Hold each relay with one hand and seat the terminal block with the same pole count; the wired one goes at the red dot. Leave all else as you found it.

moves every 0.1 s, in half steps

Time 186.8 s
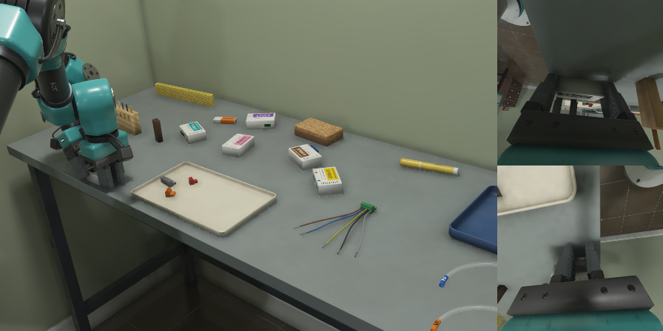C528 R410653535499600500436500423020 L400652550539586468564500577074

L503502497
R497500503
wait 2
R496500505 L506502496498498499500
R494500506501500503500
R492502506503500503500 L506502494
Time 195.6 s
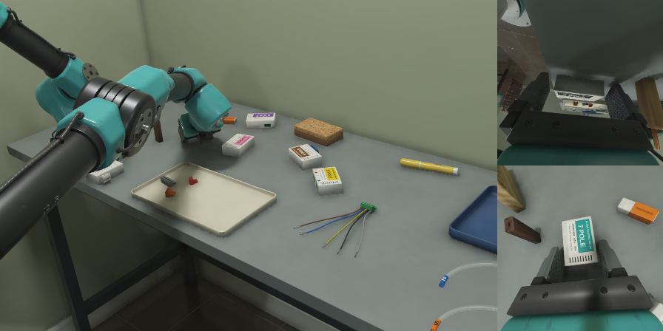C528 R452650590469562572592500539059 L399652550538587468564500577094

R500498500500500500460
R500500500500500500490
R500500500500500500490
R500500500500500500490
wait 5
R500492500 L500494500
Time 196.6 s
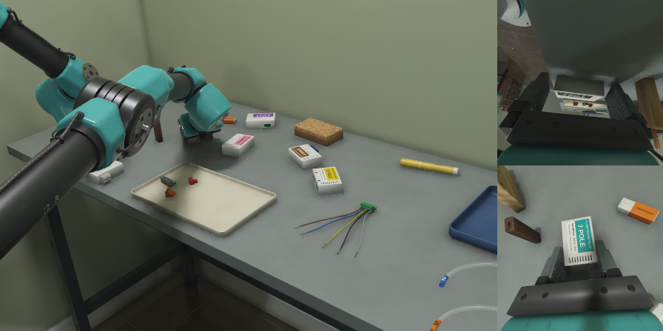C528 R452650590469562572592500539050 L399652550538587468564500577094

R502482501 L500486500
R503470499 L500474500
R502464492 L503466497499496502496
R510462476500502500500 L513464492498488508500
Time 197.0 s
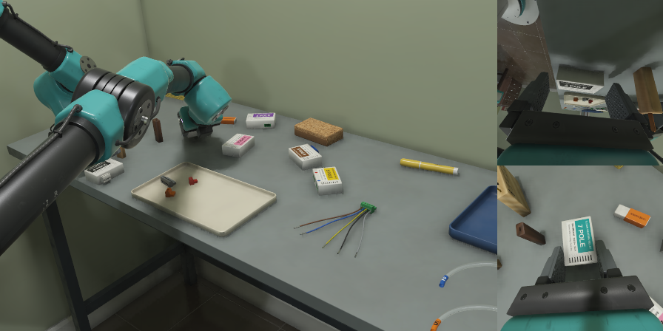C528 R452645589469562572592500539050 L400647550538587468563500578093

R520466458500504500500 L523466487496480513490
R534478435498506499500 L536478480496468520500
R540490416498508499500 L546488475496456526492
R545498407498508499500 L554496469496450530500
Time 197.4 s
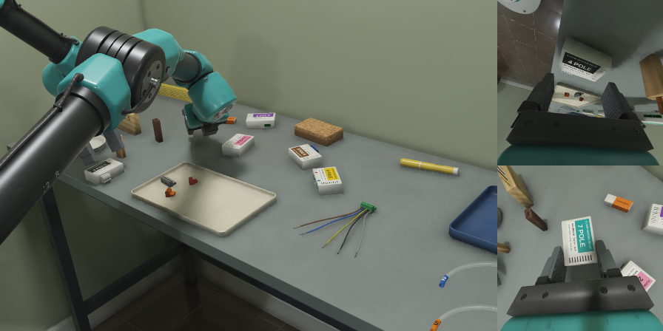C528 R459640576473562574594500535050 L407642546532591474543511590075

R543500407497508501500 L556500470498448531492
R545500407497508501500 L557502468499446529500
R545500407498508499500 L555502467500444525492
R544502409498508499500 L555502467503444524500
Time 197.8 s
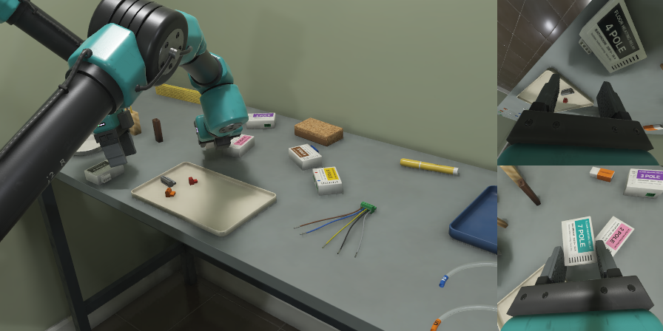C528 R467640558477563575596500529050 L417642540521596482507517598063

R545502407498508499500 L555500467505444525500
R546502405497508501500 L554500469505442523493
R547500402497508501500 L557504468508440521500
R549500400500508500500 L552506471509446518496
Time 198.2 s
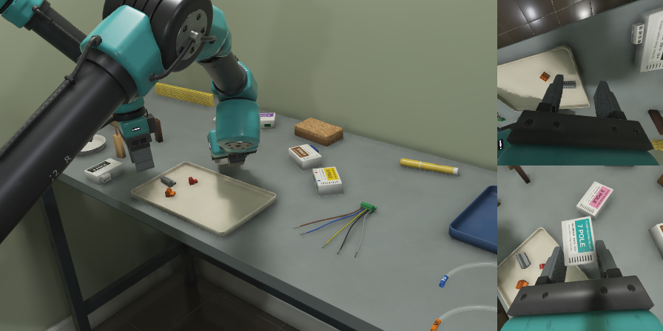C528 R477640538483564575597500522050 L429642533509599492463511592053

R550500398500508500500 L542510474508456513500
R550502398499510502500 L531512483508468509500
R547502400499510502500 L518512491504482506500
R548502398500508500500 L508510496501490503500
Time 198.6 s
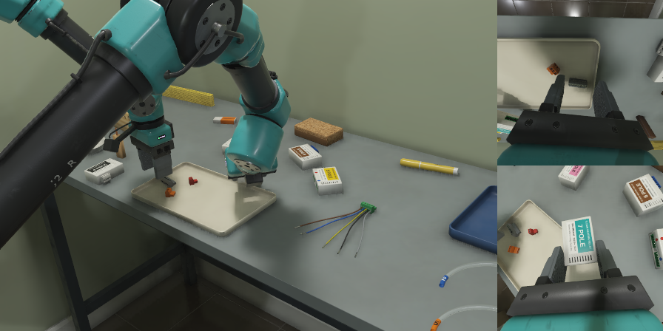C528 R489640513489564576599500514050 L438645528500600500436500577049

R550500398500508500500
R551500397500510500500
R550500398502510501500
R549502402502508501500
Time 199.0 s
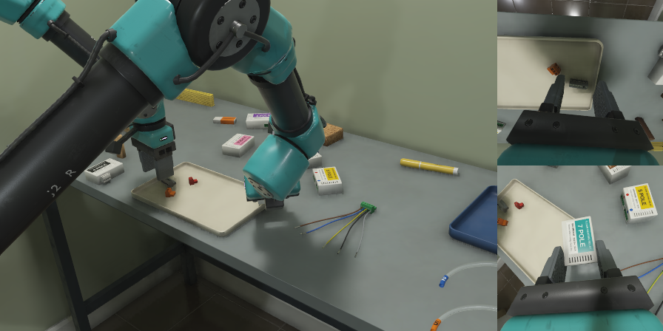C528 R500640490495564577600500507050 L438646528500600500435500576049

R547502400500508500500
R548500398500510500500
R549500400502510501500
R550500398502510501500
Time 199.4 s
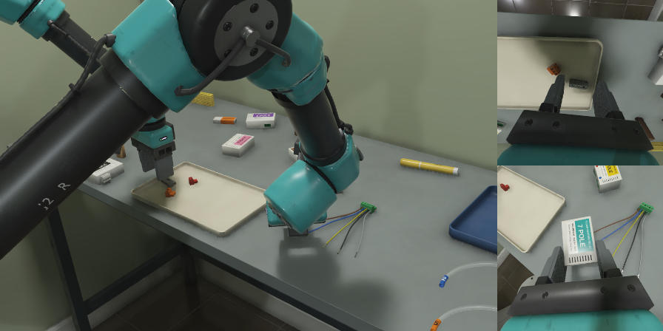C528 R511640468500563578600500500050 L438646528500600500435500576049

R548500398500510500500
R547500402500510500500
R547502400502510501500
R544506409502508501500
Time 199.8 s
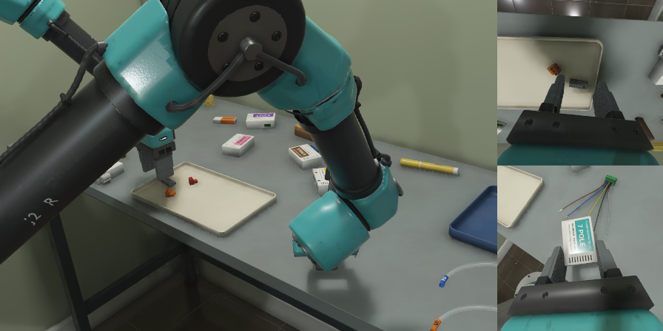C528 R521640446506562578600500492050 L438646528500600500435500576049

R538514422502506501500
R529522444500506500500
R517532468
R507534485
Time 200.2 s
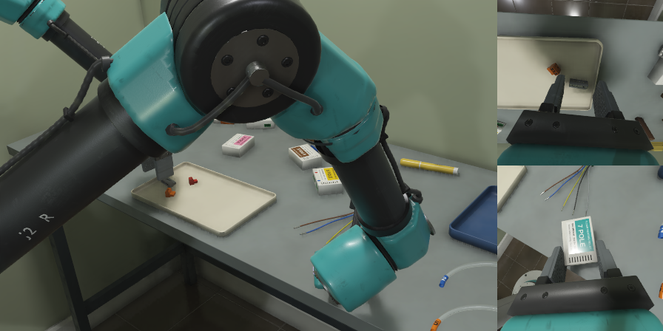C528 R527644434509562578599500488050 L438646528500600500435500576049

R502530494
R501522498
R500514500
R500504500503500499500
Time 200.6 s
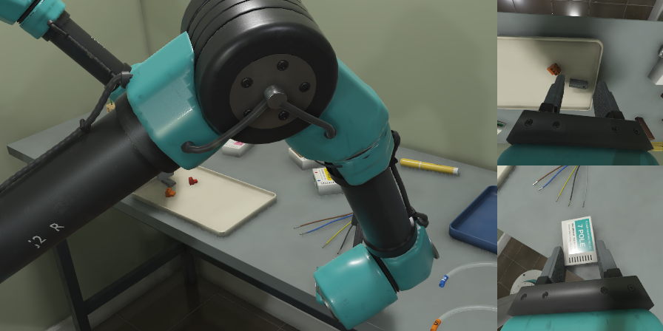C528 R528650433509562578599500488050 L438646528500600500435500576049

hold
R500502500500500500519
hold
hold
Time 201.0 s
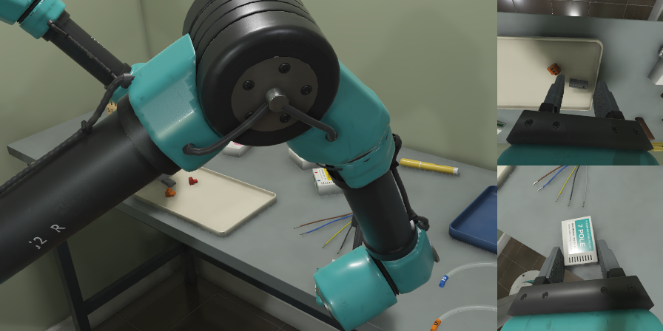C528 R528650433509562578599500488059 L438646528500600500435500576049

hold
hold
hold
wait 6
R500490500 L500506500
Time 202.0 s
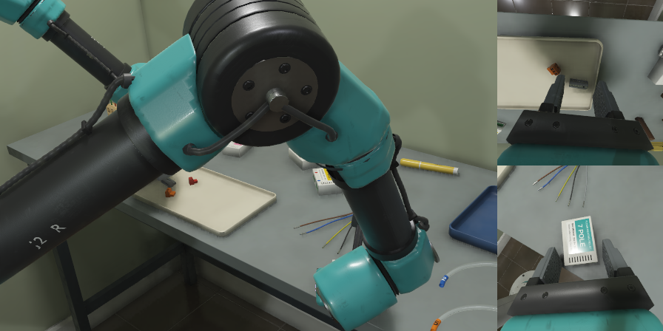C528 R528650433509562578599500488069 L438646528500600500435500576049

R500480500 L500512500
R499466502 L500520500
R499456502499498497500 L502526501
R500452500498494493500 L499522502
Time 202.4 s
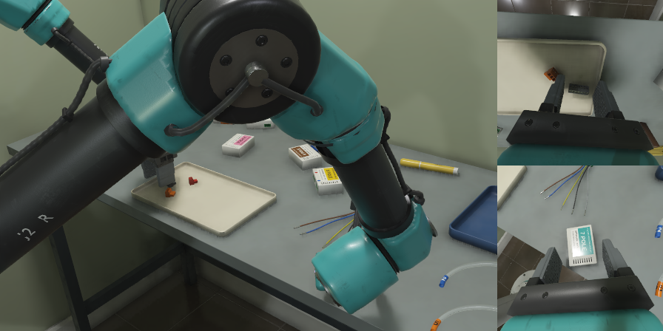C528 R528642433509562578599498490069 L438650528500600500435500576049

R502454501495488488503 L499514502
R501466503490478478500 L500508500
R503480503487468470500 L500504500500500500460
R504494501486458464500 L500500500500500500460
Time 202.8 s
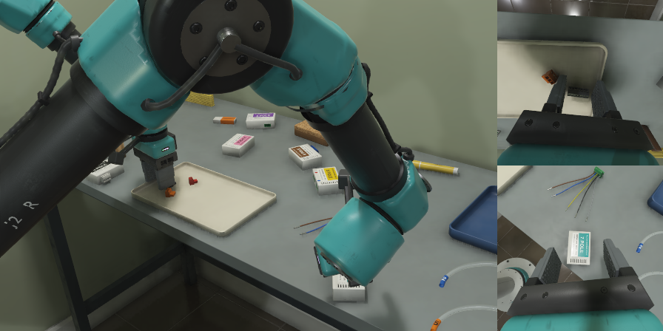C528 R528636433507565575598483505072 L438652528500600500435500576043

R503502503486452460500 L500500500500500500460
R503506503486450460500 L500500500500500500464
R503506503486450460503
R501506503487448462500
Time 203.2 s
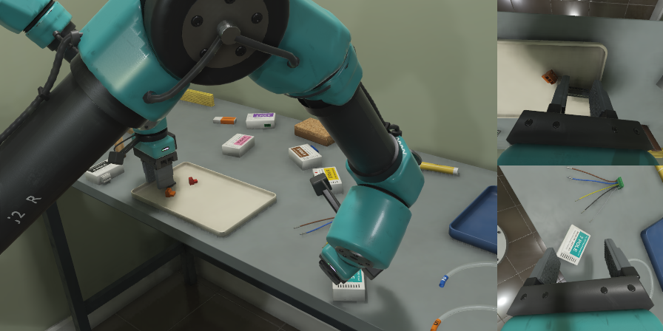C528 R529637434500573569576455547075 L438652528500600500435500576035

R501506503489446463500
R503504503489446463500 L500492500
R503504503490446465503 L500484500
R503504503492444466500 L503470499500502500500
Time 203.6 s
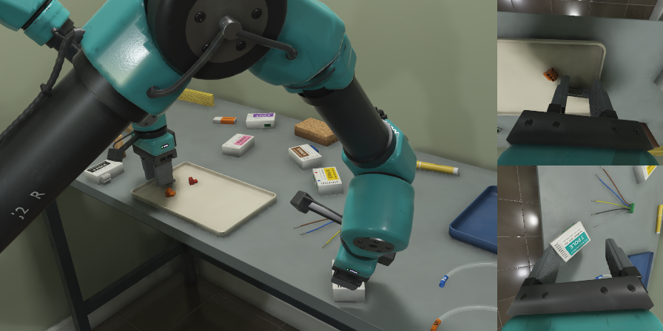C528 R529638434493578562536444575078 L438649528500600500435500576035

R501506503492444468500 L506462494
R502504501493442468500 L519460479500506500500
R503504503495442471503 L533472462500514500500
R503506503497440472500 L550484443500520500500
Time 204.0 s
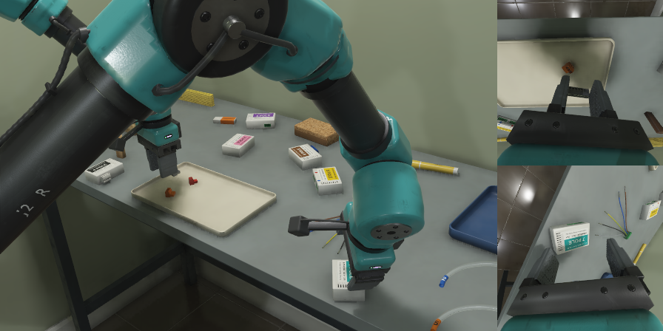C528 R530639435486583554487445582081 L444642523500600500441500581035

R501506503499440472500 L563496430500524500500
R502504501498440474500 L560508433500524500500
R503502503499440477500 L550518445500520500500
R503504503501440477500 L533530464500512500500
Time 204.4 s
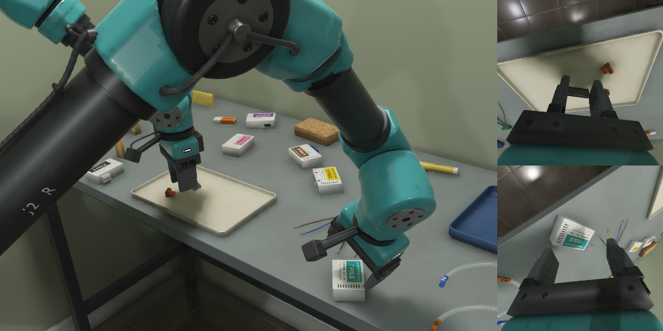C528 R530640435480587546442452565081 L456644509500600500455500589035

R502506501502438480504 L517536480500506500500
R501504503502436480500 L507534492
R502504501504438480504 L503526499
R504504501506438483500 L499518502
